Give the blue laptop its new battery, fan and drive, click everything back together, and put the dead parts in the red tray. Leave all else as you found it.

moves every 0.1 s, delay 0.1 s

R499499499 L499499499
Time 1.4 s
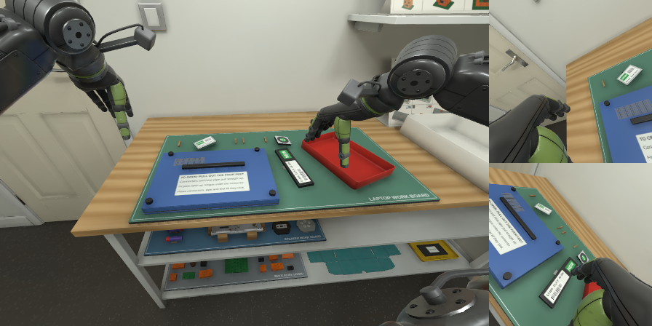C538 R552567350500600499461501592096t515488623i521606624m504606625r487607622l472604602e623536284 L436551356500600500540500408096t515512623i521394624m504394625r487393622l472396602e407538276 E476538

B504499497
B514495488
L500500500 B527489476
R500501504 B539483466
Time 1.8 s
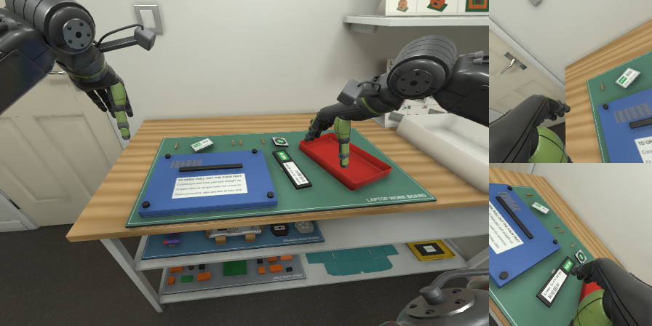C537 R552566350500600500461500592096t515488623i521606624m504606625r487607622l472604602e622536286 L436551356500600501540501409096t515512623i521394624m504394625r487393622l472396602e407538276 E476538

B548479459
B553477454
B554477453
B551479455
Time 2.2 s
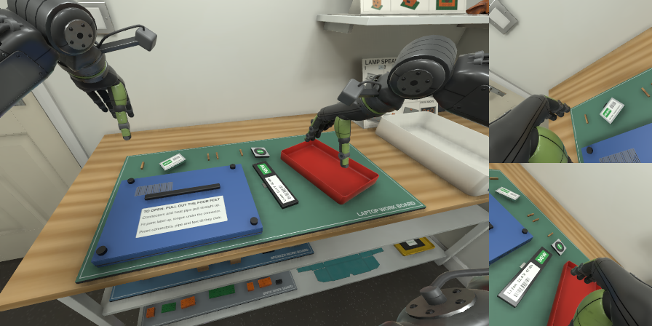C538 R553567350500600499461501592096t515488623i521606624m504606625r487607622l472604602e622536283 L436552356500600500540500408096t515512623i521394624m504394625r487393622l472396602e407538271 E476538

B544482461
L499497496 B534485469
B523490480
B510496491
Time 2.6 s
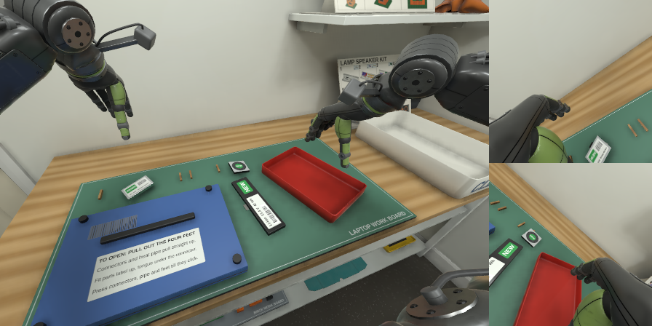C538 R552567349500600499461501592096t515488623i521606624m504606625r487607622l472604602e622536282 L436552355500600500540500409096t515512623i521394624m504394625r487393622l472396602e407537273 E476538

hold
hold
hold
hold
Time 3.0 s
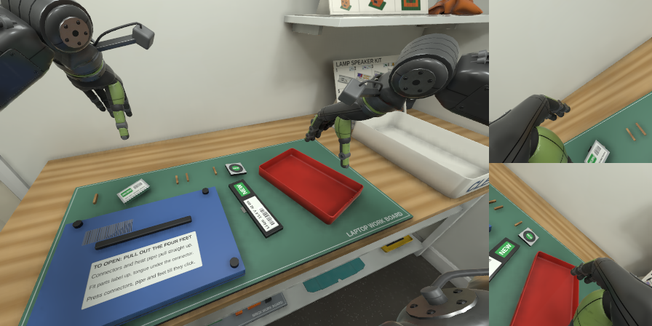C538 R552566349500600500461500592096t515488623i521606624m504606625r487607622l472604602e623536285 L436551355500600501540501409096t515512623i521394624m504394625r487393622l472396602e407537277 E476538

hold
hold
hold
hold
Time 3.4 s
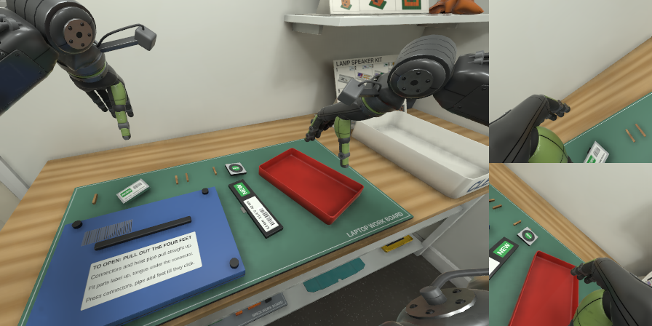C538 R552567350500600499461501592096t515488623i521606624m504606625r487607622l472604602e623536284 L436551356500600500540500408096t515512623i521394624m504394625r487393622l472396602e407537276 E476538

E507502
L500499499 E526508
E551516
E565520
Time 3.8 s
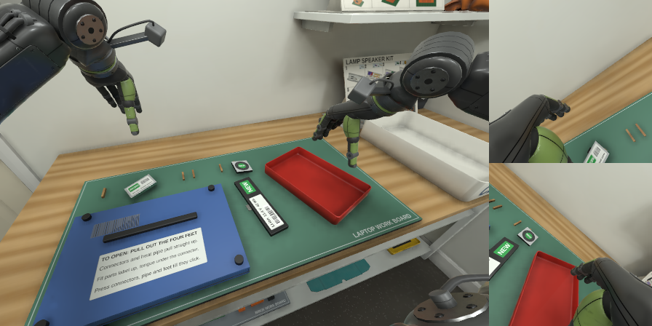C538 R556567348500600499464501593096t515488623i521606624m504606625r487607622l472604602e624536280 L440551358500600500537500407096t515512623i521394624m504394625r487393622l472396602e409537280 E478538

E557518
hold
hold
hold
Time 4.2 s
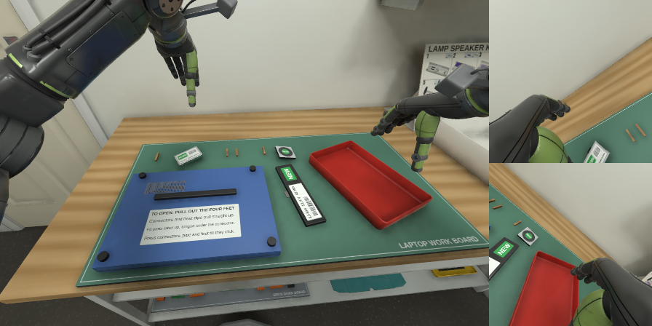C543 R584565332500600499488501599096t515488623i521606624m504606625r487607622l472604602e633535250 L474550370500600500513500401096t515512623i521394624m504394625r487393622l472396602e424536302 E492543

hold
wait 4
Li498500500m500512501r500507501l500501501
Li496500500m500543488r500533498l502518507
Li495500500m501558464r501561474l505549500
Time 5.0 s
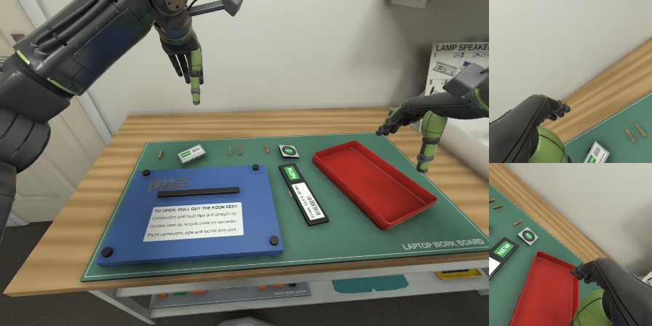C543 R585565331500600499489501599096t515488623i521606624m504606625r487607622l472604602e633534248 L475550371500600500512500401096t515512623i521394624m504397626r488395622l472396602e425536303 E493543

Lm502543455r502554453l507562474
Li498500500m502519466r499529452l504542454
Lm501504486r500507473l502515462
Lm500502493r501501489l500501483
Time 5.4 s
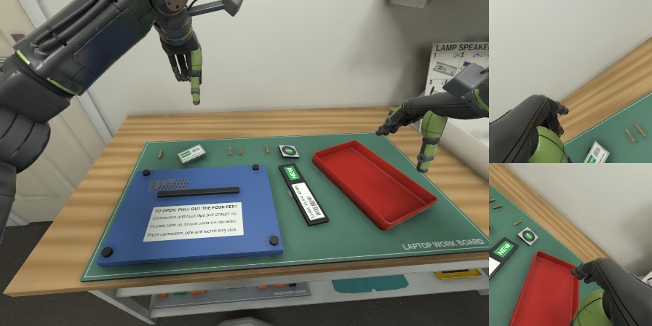C543 R585565331500600499489501599096t515488623i521606624m504606625r487607622l472604602e633534248 L475550371500600500512500401072t515512623i516396624m506455582r489459578l478461580e425536303 E493543

Lm500500495r501500495
Rm500499500 Lr501500498l501500498
Ri498500500m500488501r500494501l500499500 Lr501500498l501500498
Ri496500500m500457488r500467498l502482507 Lr500500499l501500498
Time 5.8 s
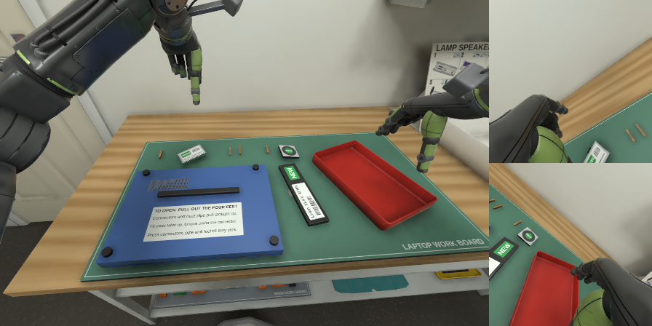C543 R585565331500600499489501599096t515488623i521606624m504606625r487607622l472604602e633534248 L475550371500600500512500401072t515512623i515394624m506456574r490460567l478462563e425536303 E493543

Ri495500500m502442464r502439474l505451500
Rm502457455r502446453l507438474 Ll500500499
Ri498500500m502481466r504471452l505457454
Rr502493474l503486462 Ll500499499
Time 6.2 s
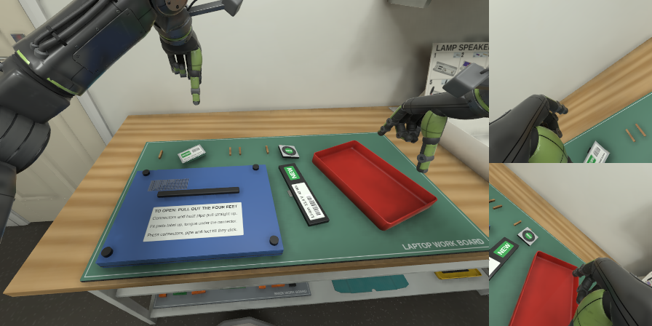C543 R585565331500600499489501599073t515488623i516605624m505548593r489546596l475553601e633534248 L475550371500600500512500401072t515512623i515394624m506456574r490460566l479462561e425536303 E493543

Rm500498493r500499492l501500481
Rm500500496r500500495l501501493
hold
R499500500500500501500r500500498
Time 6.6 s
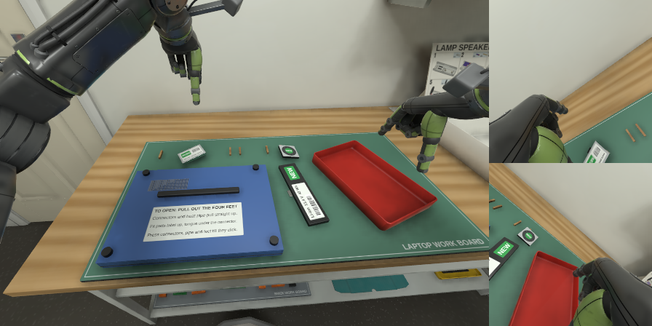C543 R585565331500600499489501599072t515488623i515605624m506543576r490540570l479539561e633534248 L475550371500600500512500401072t515512623i515394624m506456574r490460566l479461560e425536303 E493543

R499502501500500502500m500500499r500500498
R498505502500499504500
R496507502500498506500
R493509504500497508500
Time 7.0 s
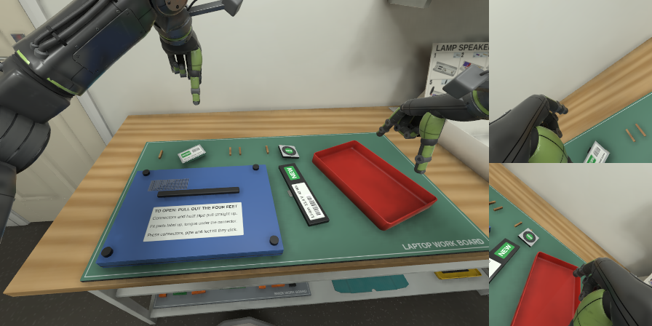C543 R584567332496600499488501599072t515488623i515606624m506544574r490540566l479539560e634538249 L475550371500600500512500401072t515512623i515394624m506456574r490460566l479461560e425536303 E493543

R489511506500497509500
R484513507499496510500e501530514
R478514508499493511500e499537519
R471515510500491511500e496538525
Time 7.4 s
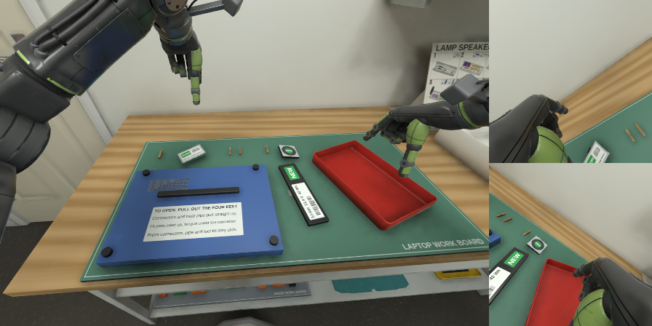C543 R579572335483598498483499599072t515488623i515606624m506544574r490540566l479539560e635549254 L475549371500600500512500401072t515512623i515394624m506456574r490460566l479461560e425536303 E493543

R462513511500489511500e492535529
R453510511500487511500e487532535
R446508509500485510500e482529539
R439505506501483508500e477526542
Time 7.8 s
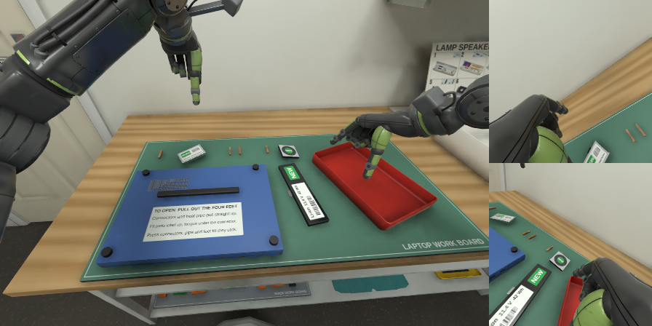C543 R562578339467594493467496594072t515488623i515606624m506544574r490540566l479539560e631565267 L475550371500600500512500401072t515512623i515394624m506456574r490460566l479461560e425536303 E493543

R433501502503481506500e472519545
R428497497503480504500e468511547
R425494491504479502500e464505547
R426492485505478500500e459497546
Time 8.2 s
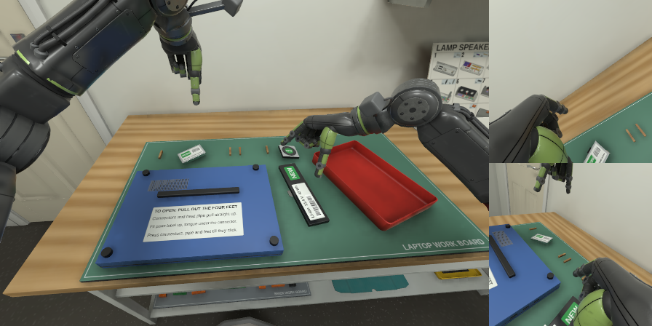C543 R533580340461591484442490581072t515488623i515606624m506544574r490540566l479539560e619574287 L475550371500600500512500401072t515512623i515394624m506456574r490460566l479461560e425536303 E493543

R428492480506478498500e458492542
R432493475508479497500e455486538
R438495472508480495500e455481533
R445497470509481493500e456477528
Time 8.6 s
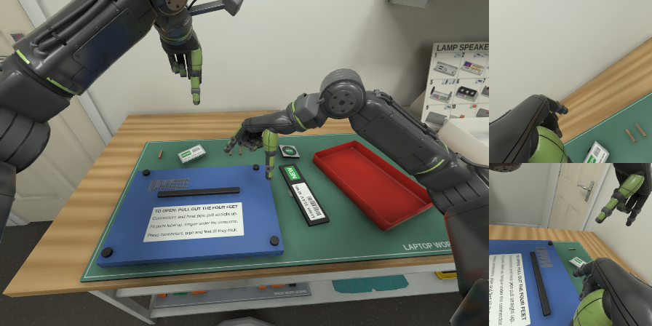C543 R502577332470594481419485556072t515488623i515606624m506544574r490540566l479539560e600570306 L475550370500600500512500401072t515512623i515394624m506456574r490460566l479461560e425536302 E493543

R452500470509483493500e459475522
R459502471509485493500e461476517
R466503473509486492500e465475513
R473505476509488492500e468478509
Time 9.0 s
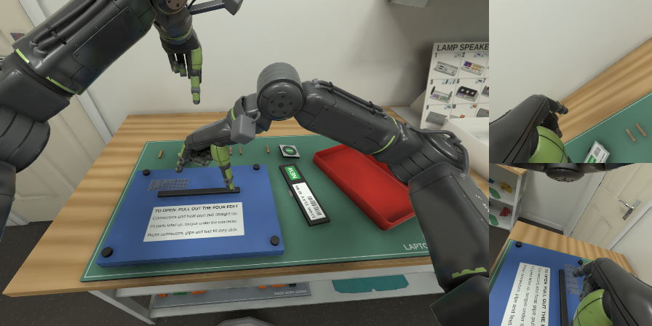C543 R481577320486598488405490530072t515488623i515606624m506544574r490540566l479539560e582559317 L475549370500600500512500401072t515512623i515394624m506456574r490460566l479461560e425535302 E493543

R480504481508491494500e474480505
R485505485506492495500e480485503
R490504489504494496500e486491502
R494502492503497498500e491494501
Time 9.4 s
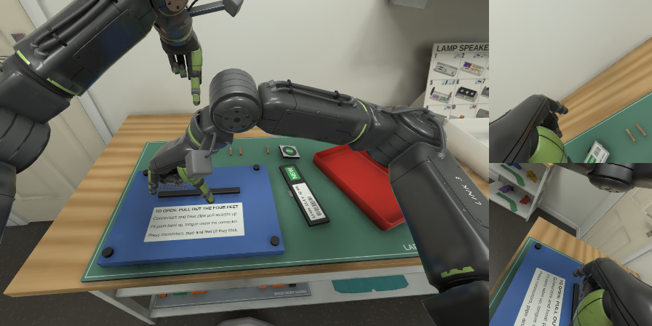C543 R471580312498600498401498514072t515488623i515606624m506544574r490540566l479539560e570550320 L475550370500600500512500401072t515512623i515394624m506456574r490460566l479461560e425536303 E493543

Re496497500
hold
R500499499500500500500
hold
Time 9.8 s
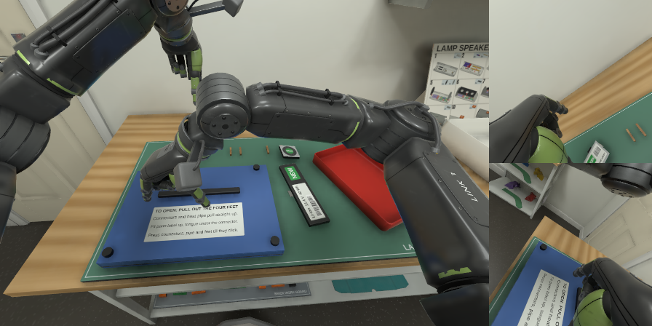C543 R470581311500600501401500511072t515488623i515606624m506544574r490540566l479539560e568549320 L475550370500600500512500401072t515512623i515394624m506456574r490460566l479461560e425536303 E493543

hold
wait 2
R501498499
hold
hold
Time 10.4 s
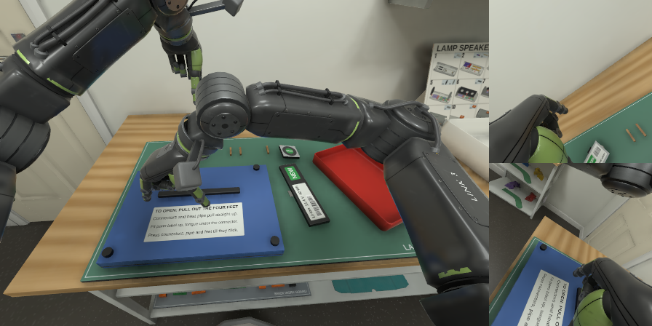C543 R470581310500600501401500511072t515488623i515606624m506544574r490540566l479539560e567548320 L475550370500600500512500401072t515512623i515394624m506456574r490460566l479461560e425536303 E493543

hold
R501505499t500511501i500489501 L497499492500504500500t500489501i500511501
R501512499 L493499483501510500500t500488501
R500519498t500513500i500487499 L487499472501516500500t500487500i500513499
R499522499t500510497i500487489 L482499463501521500500t500490497i500513489
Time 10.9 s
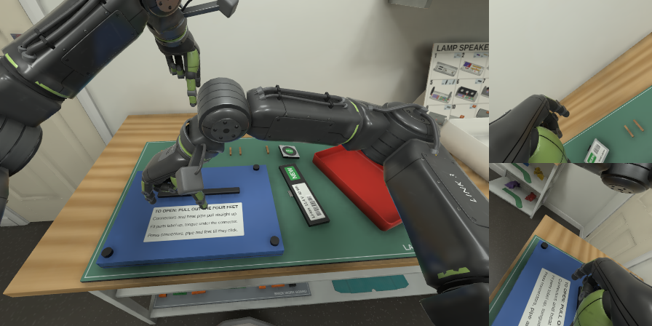C543 R470583310500600500401500511058t515496624i515596625m506544574r490540566l479539560e568550320 L474550367500600501505501400058t515503624i515404625m506456574r490460566l479461560e421537301 E493543

R499519499t500511490i500485483 L479499455501525500500t500489490i500515483
R500513499t501512483i501489485 L477498451501528500500t501488483i501511485
R501507499t500509486i501490493 L476498449500529499500i501510493
Rt501511492i501491499 L477499449500530499500t500489492i501509499
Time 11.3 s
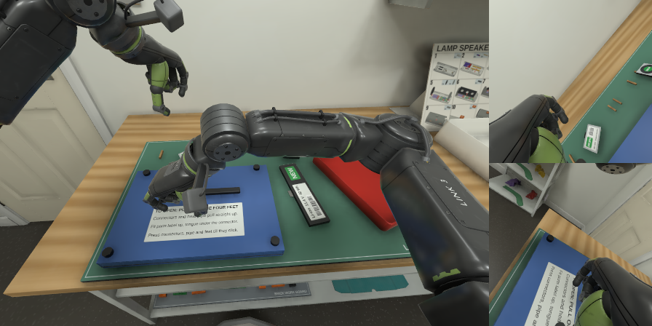C543 R470592310500600501401500511034t516511615i516578609m506544574r490540566l479539560e569555320 L465550349500600503470503405034t516488615i516422609m506456574r490460566l479461560e402544293 E493543

Rt501511497i501495500 L477499449501530499500t501490497i501505500e466514468
Rt501505499i501496499 L477499449501530499500t500494499i500503499l500500499
Rt500511496i502487494m500500498r500501498l500500498 L476498449500530499500t501489496i503513494m500500498r500499498l500500498
Rt500499500i500499500m501500500r500501500l500499500 L477498450500529499500t500501500i500501500m500501500r500499500l501500500
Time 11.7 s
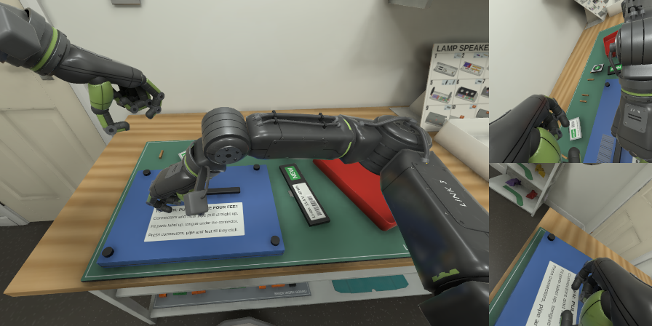C543 R470592310500600501401500511018t517523607i517570608m506544574r490540566l479539560e569556320 L455550327503600505432505427019t517477606i517430608m506456574r490460566l479461560e387551279 E493543

Rt500500501m500500501r500500501l500500501 L477498450500529499500t500500501m500500501r500500501l501500500
Rl500500501 L477500450499530499500
L479510454499527498500
L483523462500523498500
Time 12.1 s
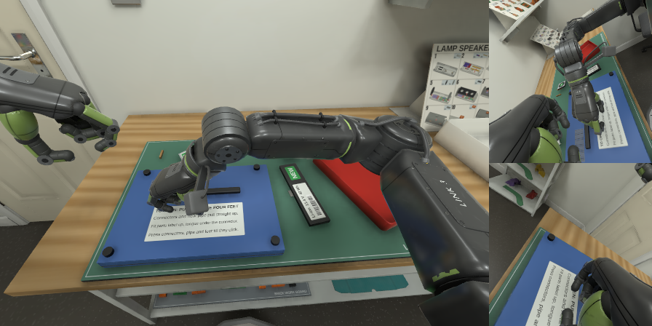C543 R470592311500600501401500511016t517525607i517568608m506543574r490540566l479539560e569556321 L444550306506600504407507463016t517475607i517432608m506456574r490460566l479461559e378557266 E493543

L490537476500514499500
L497548490499506500500e489511460
L500553497
L501553499
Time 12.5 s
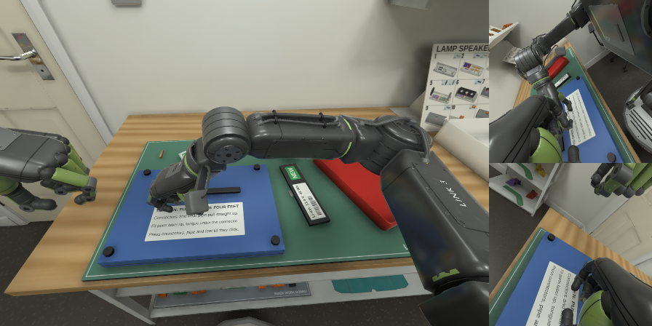C543 R470592311500600501401500511016t517525607i517569608m506543574r490540566l479539560e569556321 L439566295508600502401508485016t517475607i517431608m506456574r490460566l479461559e372563249 E493543

L501548500
L501541499
L501529499
L501518500
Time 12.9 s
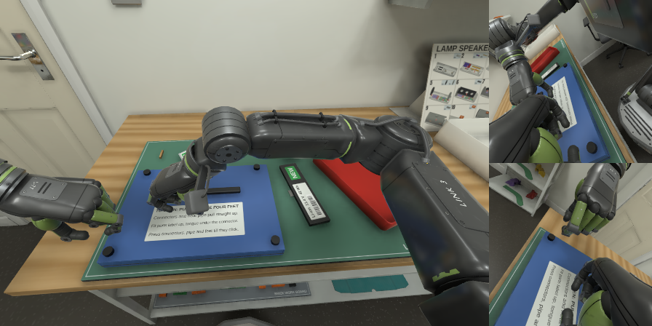C543 R470592311500600501401500511016t517525607i517569608m506543574r490540566l479539560e569556321 L439587295508600501401508485016t517475607i517431608m506456574r490460566l479461559e370564237 E493543

L501509500
hold
hold
hold
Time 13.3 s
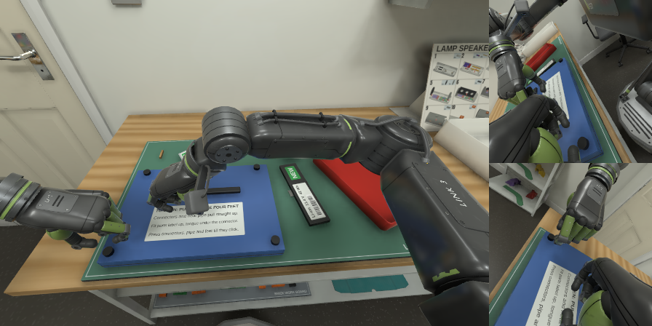C543 R470592311500600501401500511016t517525607i517569608m506543574r490540566l479539560e569556321 L439593295508600502401508485016t517475607i517431608m506456574r490460566l479461559e370564235 E493543

hold
hold
L501497499
L502497499
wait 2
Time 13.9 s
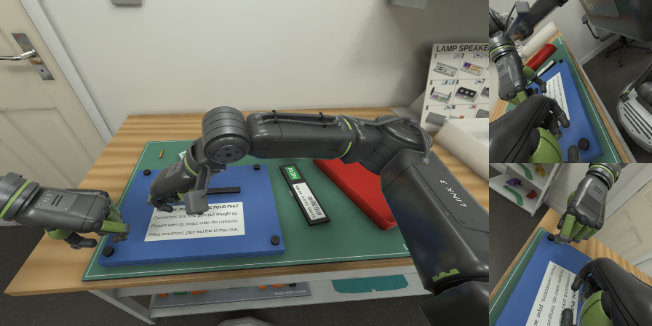C543 R470592311500600501401500511016t517525607i517569608m506543574r490540566l479539560e569556321 L439592295508600502401508485016t517475607i517431608m506456574r490460566l479461559e370564235 E493543

hold
R499504498t500503499i500498499r500500499 L499503498
R498510496500499500500t501508497i501493497m500500497r500500498l500500498 L498508497
R498517496t500504499i500496499m500500499r500500499l500500499 L498512496
R498520496t501508497i501492497m500500498r500500498l500500498 L500515497
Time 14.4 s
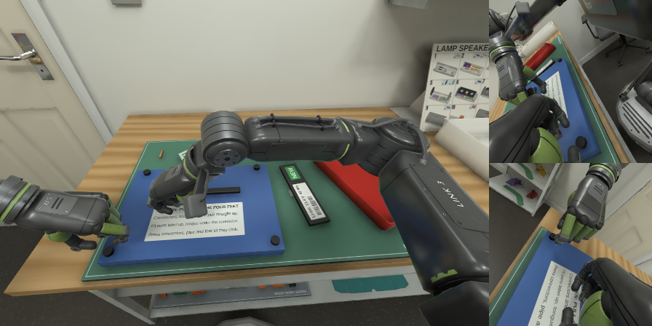C543 R469595310500600501401500511012t517528606i518566606m506543574r490540565l479539559e568557321 L438594294508600502401508485016t517475607i517431608m506456574r490460566l479461559e370563233 E493543

R499517497t500497502i499503502m500500502r500500501l500500501 L501513498
R501512499 L501509499
R501505500 L501504500
Rt500495502e499499500
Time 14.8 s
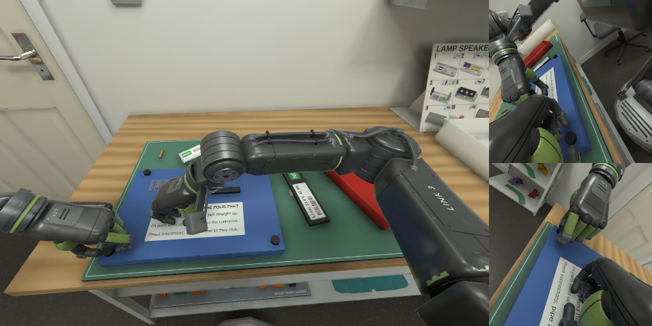C543 R469601309499600501401499510007t518531605i518564606m506543574r490540565l478539559e568561321 L438600294508600502401508485016t517475606i517431608m506456574r490460566l479461559e370562231 E493543

Rt500495502i499504502
Rt500494502i499504503
R502505500i499505503 Lt501495500i500505500
R503507500t500494503 L500501500
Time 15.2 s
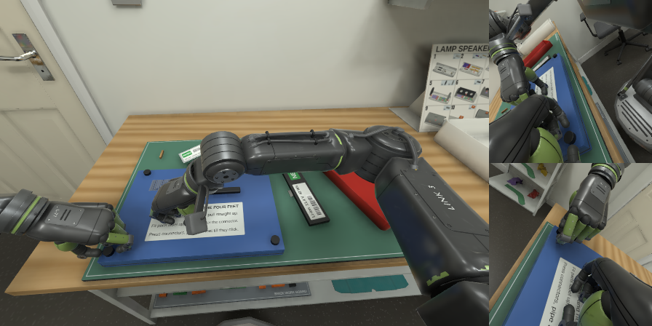C543 R468601309499600501401499510010t517529605i518564606m506543574r490540566l478539559e568561321 L438600294507600502401508485016t517474606i517431608m506456574r490460566l479461559e370562232 E493543

R503509500 L499500499i501505500
R503511500i499506504 Li501505500
R503512500i499504503 Li501505500
R503513500t500500501i500499501m500500499r500500499l501500499 Lt500499501i500505500
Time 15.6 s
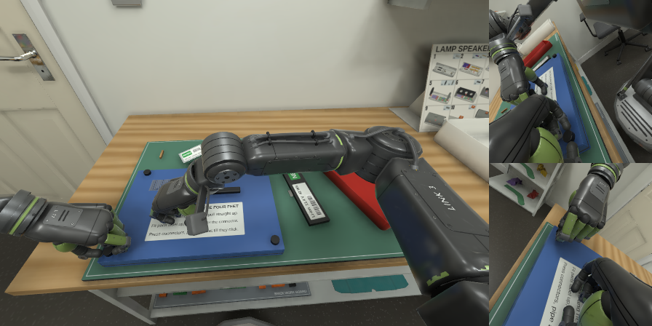C543 R468602309499600501401499510011t517528605i518565606m506543574r490540566l478539559e568561321 L438600294507600502401508486008t517470606i518437608m506456574r490460566l479461559e369561231 E493543

Rt501504500i501495499m500500497r500500497l501500497 Lt500498501i499500500
Rt501507499i501492498 Lt500497501
Ri501493499m500500497r500500497l501500497 Lt500496500i500499499
Rt501503501i500499501m500500497r500500497l501501498 Lt501496498i501507497m500500499r500500499
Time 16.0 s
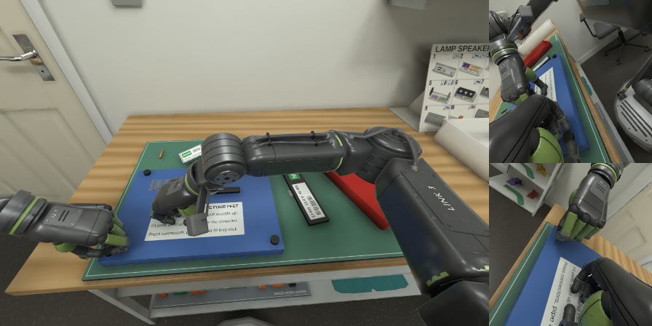C543 R468602309499600501401498510006t517531603i519561604m506543572r490540563l479539557e568561321 L438600294507600502401508486006t517468606i518438608m506456574r490460566l479461559e369561231 E493543

Rt500499503i499503503m500500497l501501498 Lt502484491i504519489m500500497r500500497l500500498
Rt500497503i499504504m500500497r500500497l500500498 Lt504474482i506527480
Ri499505504m500500497l500500498 Lt505470478i507529476m500500497r500500497l501500497
Rt500495504m500501498r500501498l500501499 Lt505469478i507529476m500500497r500500497
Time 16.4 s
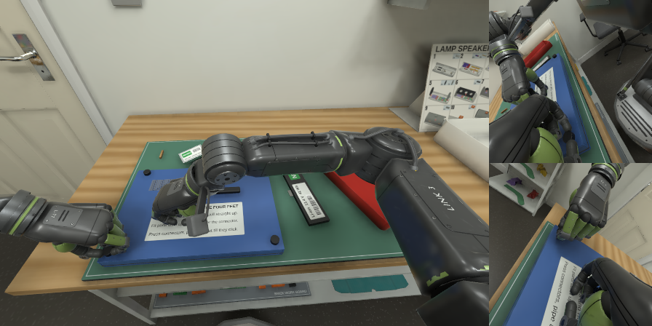C543 R468602309499600501401499510001t517535602i519559603m506543569r490540561l479540555e568561321 L438600294507600502401508485005t517468606i518439608m506456572r490460564l479461558e369561231 E493543

Rt500495504m500501500r499502500l500501500 Lm500500497r500500497l501499498
Ri498506504m500500502r499501501l500500502 L501498501t504470477m500500497r500500497l500500498
Rt500494504m500500503r500500502 L501495501i507530475m500500497r500500497l500500498
Rr500500503l500499502 L501494501
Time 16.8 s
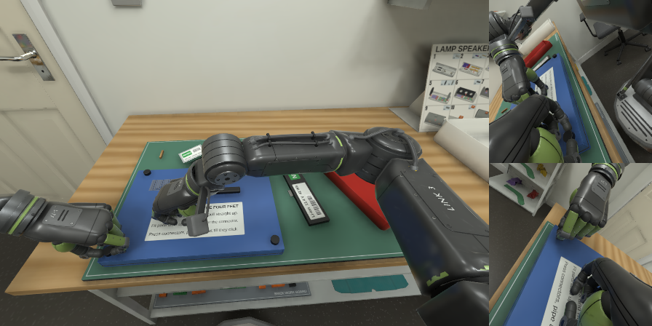C543 R468602309499600501401499510002t517534602i519559603m506544567r490541559l479541554e568561321 L437600294507600502401507485004t518466607i518438609m506456568r490460561l479460555e369561231 E493543

Rm500500502l500499502 L501492501m500500497r500499497l500499498
Rm500500502r500500502 L501491501t505470475i508532473m500500497l500499498
Rm500500502 L501494501
Rr500500501l501500501 Lm500499498r500499499l500499499
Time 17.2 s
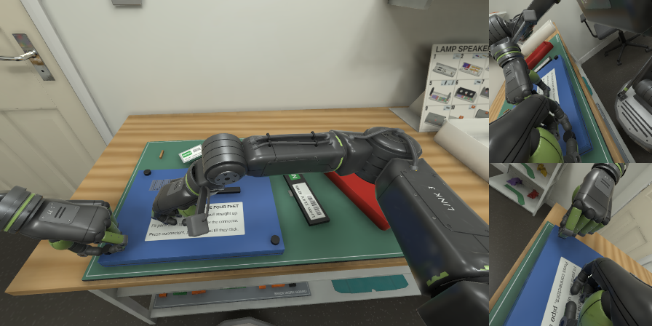C543 R468602309499600501401499510003t517534602i519560603m506544570r490541562l478539556e568561321 L437597294507600502401508485004t518466607i518438609m506456565r490459558l479460552e369561231 E493543

Rm500500501
Rm500500501r500500501 Lt504471477i508531475r499499499l500499499
Rt500494504 Lt503474481i507529479m500499498r499499498l500499499
Lt502478484i506526483m500499497l500499498
